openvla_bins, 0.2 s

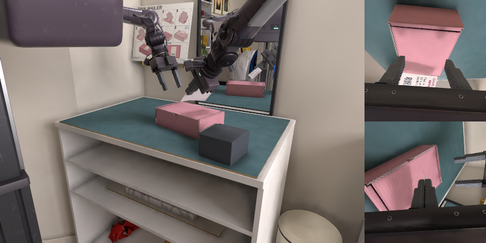R 27 -108 852, -44 43 79, -38 -88 27, 0. L -41 -147 995, 35 94 -1, 69 -25 68, 70. Base. Camera 343, 1 -95 -32

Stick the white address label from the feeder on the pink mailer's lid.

122 133 146 131 99 122 1 128 128 129 128 128 128 162 128 128 128
